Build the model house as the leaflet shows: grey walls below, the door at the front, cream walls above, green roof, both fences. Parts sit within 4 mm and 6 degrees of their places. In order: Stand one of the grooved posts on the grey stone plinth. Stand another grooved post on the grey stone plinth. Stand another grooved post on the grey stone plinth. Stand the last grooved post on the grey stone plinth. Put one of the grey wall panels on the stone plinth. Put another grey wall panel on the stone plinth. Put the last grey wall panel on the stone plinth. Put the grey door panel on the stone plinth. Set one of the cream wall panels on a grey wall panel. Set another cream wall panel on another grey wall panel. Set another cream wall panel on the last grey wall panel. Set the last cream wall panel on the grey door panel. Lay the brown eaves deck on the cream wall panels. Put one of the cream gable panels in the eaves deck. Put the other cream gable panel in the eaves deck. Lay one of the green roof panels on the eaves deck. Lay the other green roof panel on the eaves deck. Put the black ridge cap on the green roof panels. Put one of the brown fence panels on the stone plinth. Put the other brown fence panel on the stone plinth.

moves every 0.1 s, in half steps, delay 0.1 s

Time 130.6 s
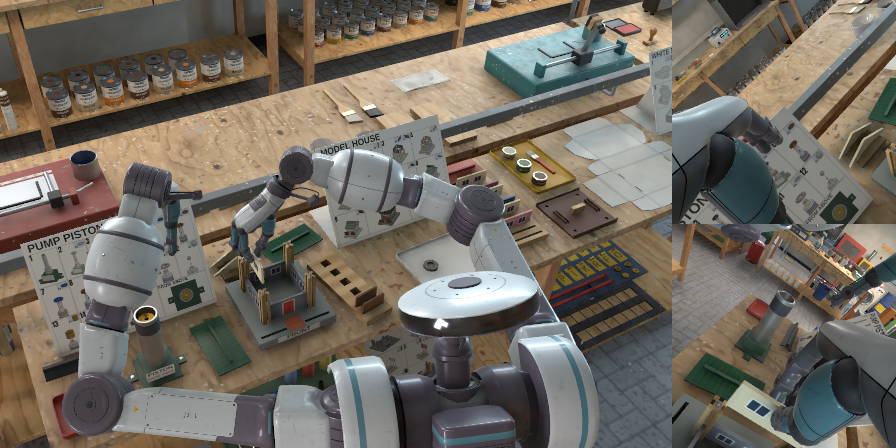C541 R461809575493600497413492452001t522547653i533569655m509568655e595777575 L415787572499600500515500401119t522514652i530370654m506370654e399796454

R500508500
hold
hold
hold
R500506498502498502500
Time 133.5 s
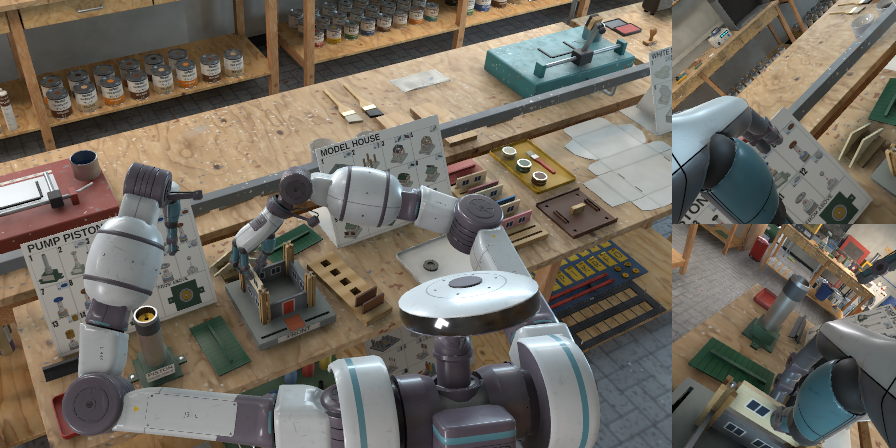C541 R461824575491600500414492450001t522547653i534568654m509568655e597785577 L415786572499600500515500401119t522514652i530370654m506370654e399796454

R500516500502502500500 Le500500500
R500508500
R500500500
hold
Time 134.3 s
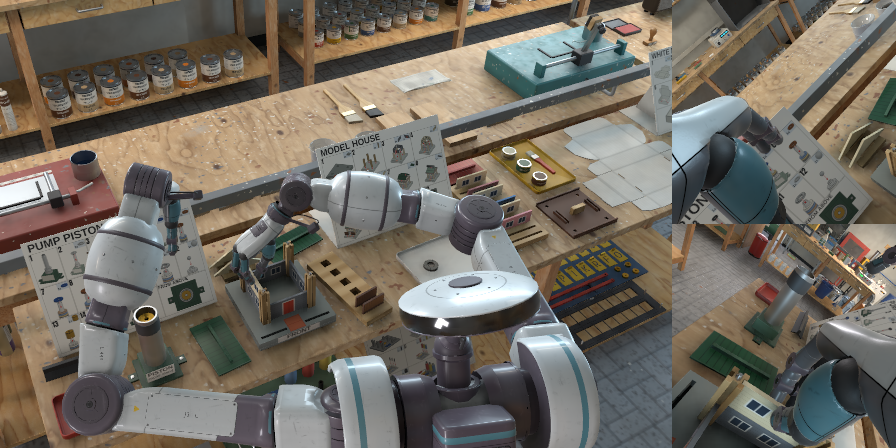C541 R461827575491600501413493451002t522546653i534569654m509568655e597784577 L415786572499600500515500401119t522514652i530370654m506370654e399796454

Ri500501500m500501500
hold
Rt500500499i500501500m500502500
Rt500499500i500502500
Rt500495500i500505500m500505500
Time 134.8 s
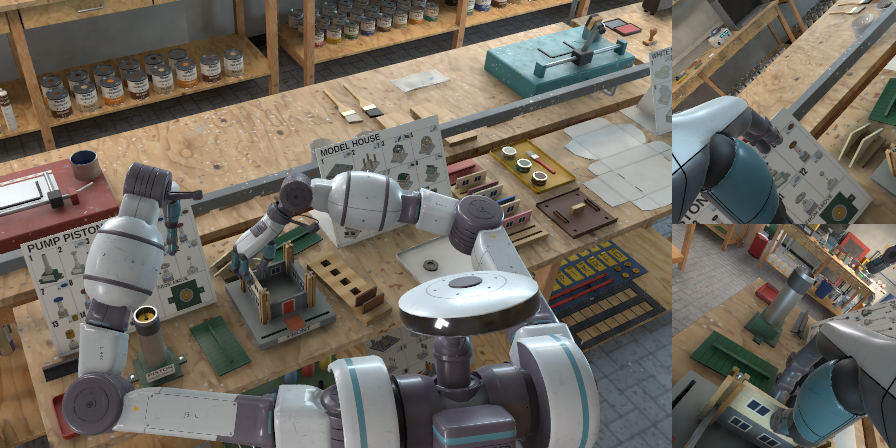C541 R461827575491600501413493451005t522545653i534570654m509570655e597785577 L415787572499600500515500401119t522514652i530370654m506370654e399796454

Rm500504500
Rt500497500i500503500m500505500
Rt500501500m500499499
R500494500t500506499i500498500m500496499
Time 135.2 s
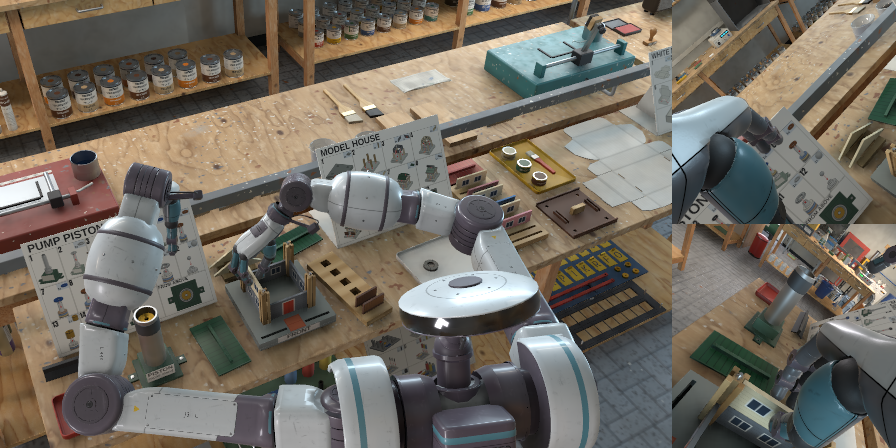C541 R461827575491600501413493451014t521540653i534574654m509575655e597785577 L415786572499600500515500401119t522514652i530370654m506370654e399796454

R500486500t500502500i500499500m500497499
R500478500t500501500i499500500m500499500
R504472504t500505499i499498499m500498499
R519468509500504500500t500500501i500499500m500501500
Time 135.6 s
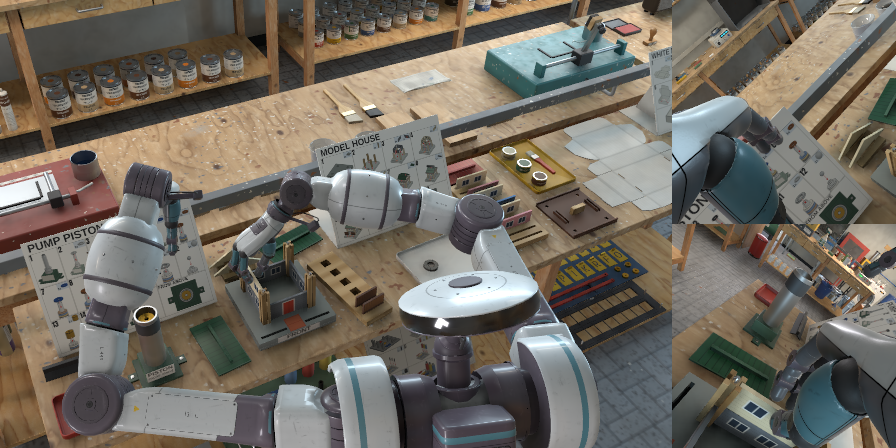C541 R461824575491600501413493451009t522543653i533574654m509571654e597783577 L415786572499600500515500401119t522514652i530370654m506370654e399796454

R535468518500508500500t500502500m500499500
R556474530498514500500t500498501i501502501m500501501
R575482539498518500500i500500501m500501501e583486510
R590490548500522502500i500499500e601486509
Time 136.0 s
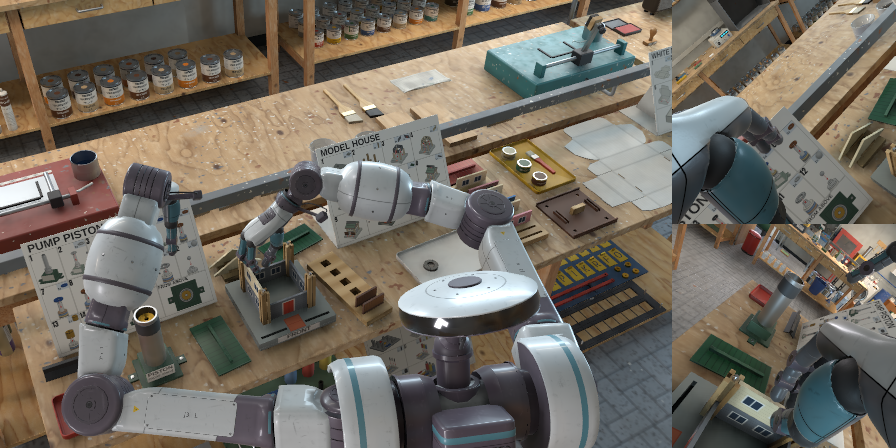C541 R470818580491600501410492458007t521545653i534573654m509571654e609780578 L415787572499600500515500401119t522514652i530370654m506370654e399796454

R598494551500524502500e609484504
R602498553498524500500e612490498
R602502553498524500500e608494495 Le500502500
R600504553498526500500e604498491
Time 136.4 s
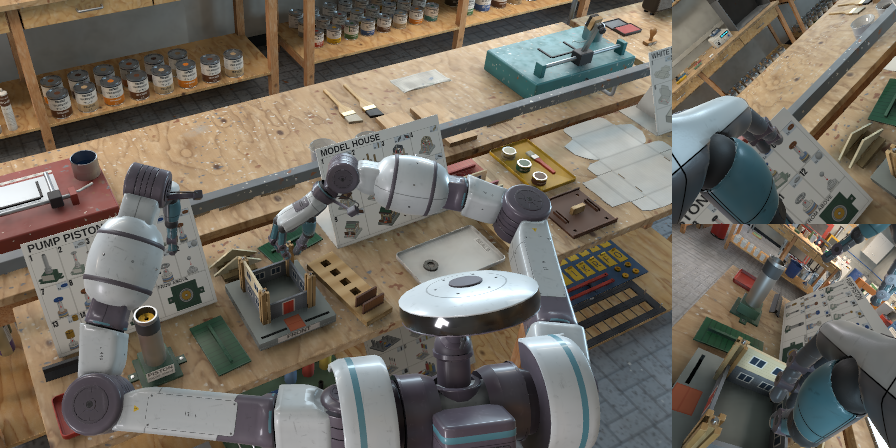C541 R491816591490599503404491474007t521544653i534572654m509572655e633777578 L415786572499600500515500401119t522514652i530370654m506370654e399794453

R600508553498526500500e599502487
R600502555500524500500e597496481
R602506553500524500500e595496477
R602508551500526500500e594500473
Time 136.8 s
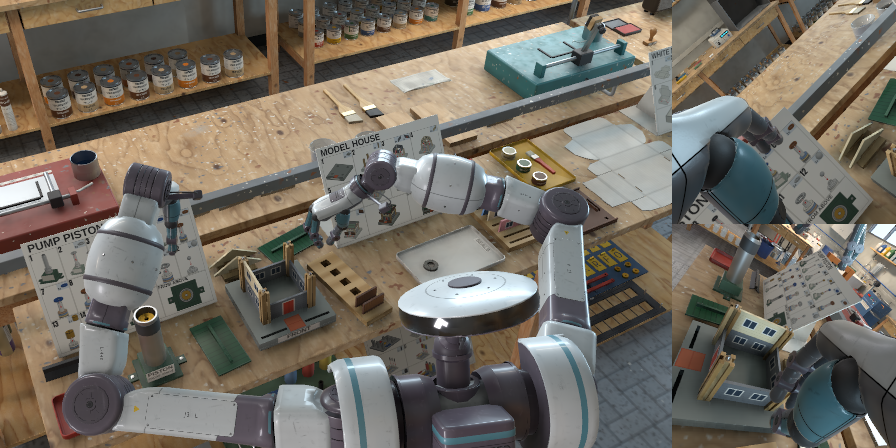C541 R512818602490599504401490493007t522544653i534572654m509572655e654777575 L415786572500600500515500401119t522514652i530370654m506370654e399796454

R600510551500526500500e588504472
R598510553500524502500e582504470
R598510553498524502500e582504466
R600510553498524500500e578504465
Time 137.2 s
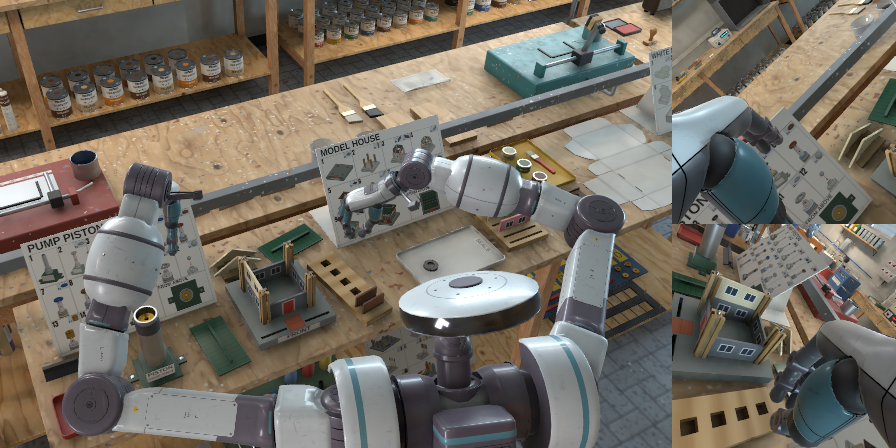C541 R533820613489599506401488511007t521544653i534572654m509572655e672778568 L415787572499600500515500401119t522514652i530370654m506370654e399796454

R600510553500524500500e570504465
R600512553500526500500e568506463
R600512553500526500500e562504464
R600512553500526500500e559502462
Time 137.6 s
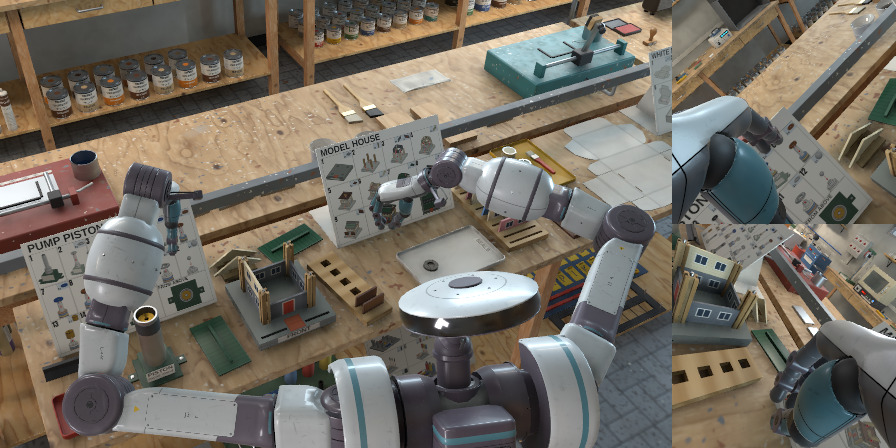C541 R555822624489599507405488530007t522544653i534572654m509572655e687779560 L415786572499600500515500401119t522514652i530370654m506370654e399796454

R600512553500524500500e554506464
R600512553500524500500e550506464
R600514553500526500500e550510462
R598510553502526502500e542506467
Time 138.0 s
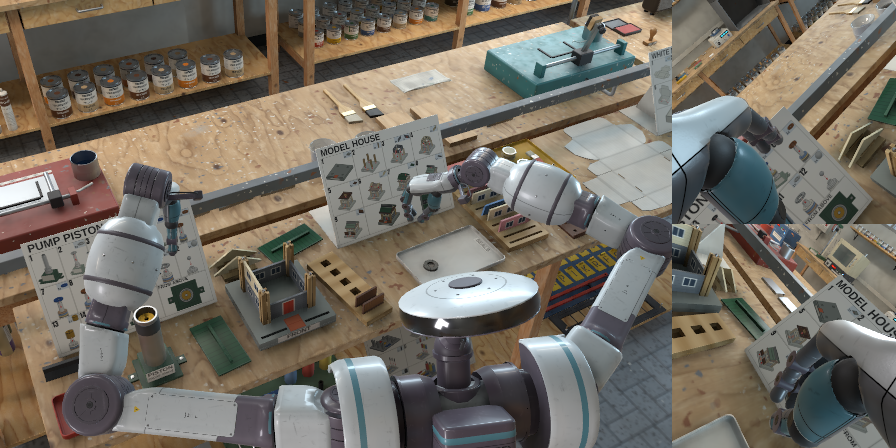C541 R577825636490599509412487546007t521544653i534572654m509572655e698781553 L415787572499600500515500401119t522514652i530370654m506370654e399796454

R600514553502524502500e542508465
R600514553500524500500e538508467
R600512553500526500500e530506472 Le500498500
R598514553500526500500e528510474
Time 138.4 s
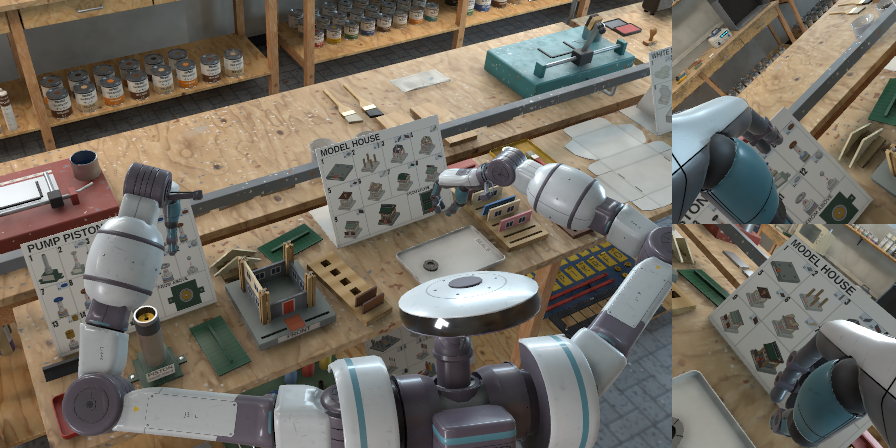C541 R598827647491599511422486561007t522544653i534572654m509572655e706783546 L416787572499600500515500401119t522514652i530370654m506370654e399796454

R598512553502526502500e524506476 Le500496496
R600518551500526500500e521510481
R600512553502526500500e519504481 Le500496496
R598520553502524500500e513506487
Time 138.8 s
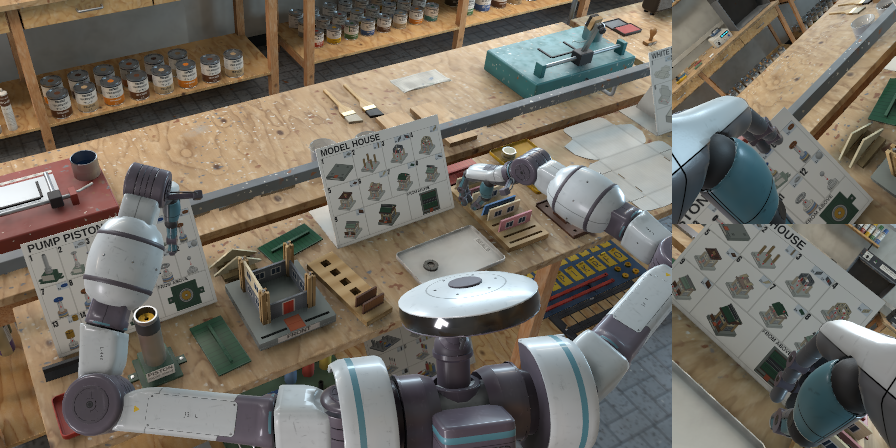C541 R619830658492599512436485575007t522544653i534572654m509572655e710785542 L416787572499600500515500401119t522514652i530370654m506370654e399796454

R594516552502524502500e513504485
R587520544500522500500e509506489
R573518539502518500500
R554522530502514500500
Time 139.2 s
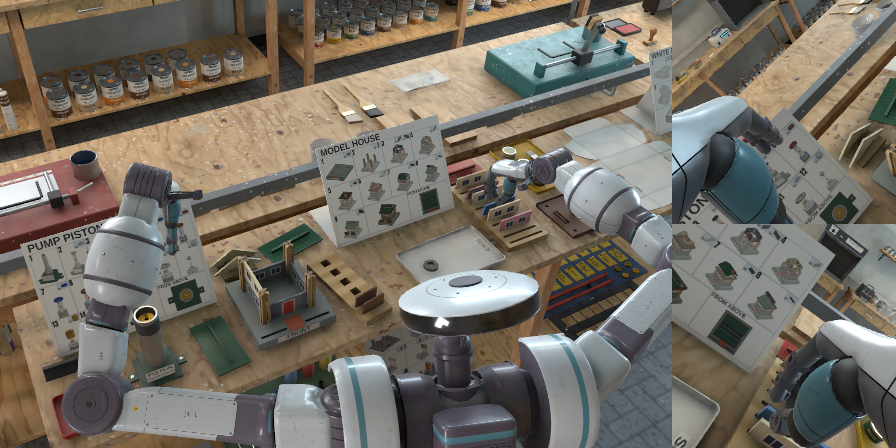C541 R639834668493599514449484585008t522544653i534572654m509572655e712786540 L416786572499600500515500401119t522514652i530370654m506370654e399795453

R538520521502510500500
R519516511
R506512504
hold
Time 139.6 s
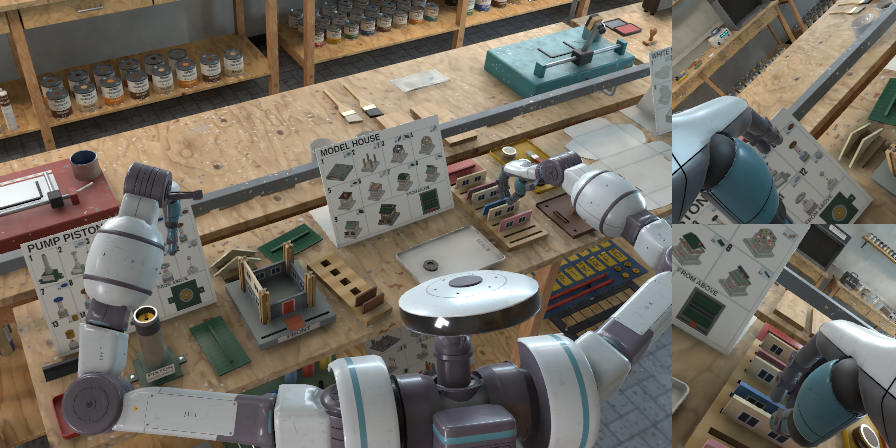C541 R646838672493599515454484587008t522544653i534572654m509572655e712788539 L416786572499600500515500401119t522514652i530370654m506370654e399795453

R498502498
hold
R500500500
R500504502
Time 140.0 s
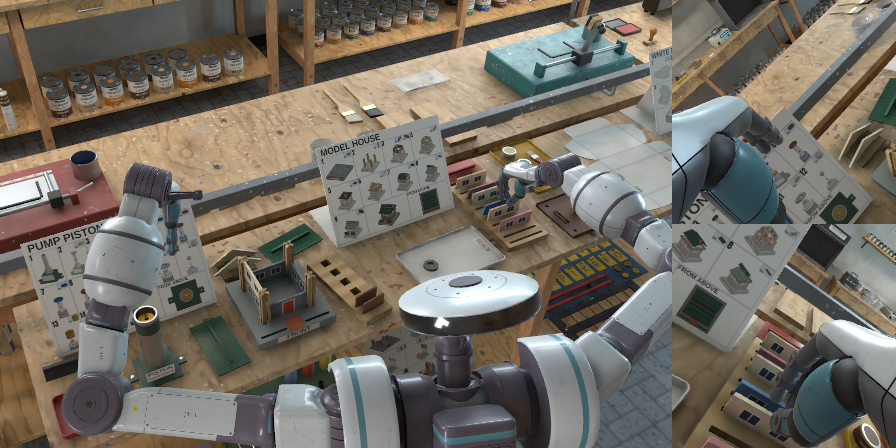C541 R646839672494599515454483587008t522544653i534572654m509572655e712788539 L415786572499600500515500401119t522514652i530370654m506370654e399795453

R498514506498502500500
R498524506
R498530504
R500528500
